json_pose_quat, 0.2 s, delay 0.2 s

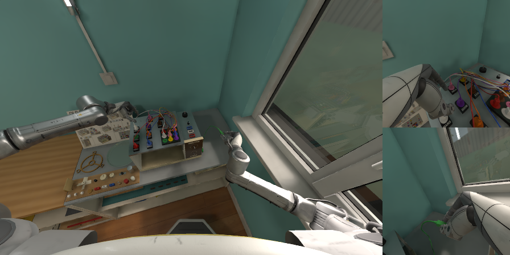R 589 -188 1052, 71 44 -55, 57 -82 8, 0, tips 17 38 134, 17 61 135, 7 49 68, -11 46 60. L 674 328 1110, 1 -45 -89, -100 4 -4, 22, tips 14 -24 134, 16 -77 136, 7 -47 80, -11 -43 72. Base. Head 0 49. Camera 133 1 1636, 66 0 -75, 0 -100 0
{"right": {"position": [0.589, -0.188, 1.052], "rotation": [0.107, -0.834, -0.281, -0.463], "gripper": 0.000, "thumb": [0.017, 0.038, 0.134], "index": [0.017, 0.061, 0.135], "middle": [0.007, 0.049, 0.068], "ring": [-0.011, 0.046, 0.060]}, "left": {"position": [0.674, 0.328, 1.110], "rotation": [0.157, 0.670, -0.705, 0.174], "gripper": 0.022, "thumb": [0.014, -0.024, 0.134], "index": [0.016, -0.077, 0.136], "middle": [0.007, -0.047, 0.080], "ring": [-0.011, -0.043, 0.072]}, "base": [0.000, 0.000, 0.000], "head": [0.001, 0.850]}

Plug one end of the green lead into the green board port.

{"right": {"position": [0.629, -0.177, 1.131], "rotation": [0.121, -0.794, -0.307, -0.510], "thumb": [0.018, 0.052, 0.130], "index": [0.019, 0.047, 0.130], "middle": [0.007, 0.048, 0.068]}, "left": {"position": [0.685, 0.280, 1.123], "rotation": [0.164, 0.644, -0.728, 0.167], "thumb": [0.015, -0.024, 0.134], "middle": [0.007, -0.047, 0.079], "ring": [-0.011, -0.043, 0.071]}, "head": [-0.001, 0.850]}
